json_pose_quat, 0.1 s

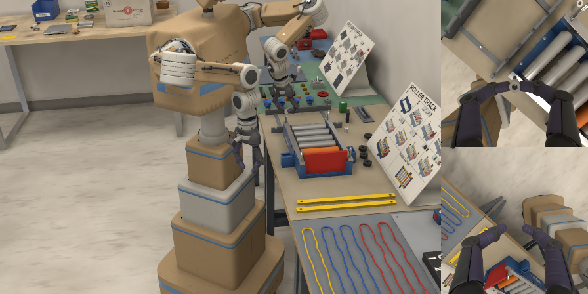R 342 -328 185, 0 0 -100, -98 18 0, 27, tips 0 -22 146, 0 21 147. L 237 206 119, 5 26 -97, 98 -18 0, 11, tips 0 15 129, 0 -13 130. Base. Camera 949 -1432 995, -47 73 -50, 86 51 -5
{"right": {"position": [0.342, -0.328, 0.185], "rotation": [0.001, -0.640, 0.769, 0.001], "gripper": 0.027, "thumb": [0.000, -0.022, 0.146], "index": [0.000, 0.021, 0.147]}, "left": {"position": [0.237, 0.206, 0.119], "rotation": [0.085, -0.763, -0.633, -0.102], "gripper": 0.011, "thumb": [0.000, 0.015, 0.129], "index": [0.000, -0.013, 0.130]}, "base": [0.000, 0.000, 0.000]}

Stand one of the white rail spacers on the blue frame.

{"left": {"position": [0.236, 0.206, 0.113], "rotation": [0.086, -0.764, -0.633, -0.096], "gripper": 0.000, "thumb": [0.000, 0.010, 0.127], "index": [0.000, -0.005, 0.126]}}
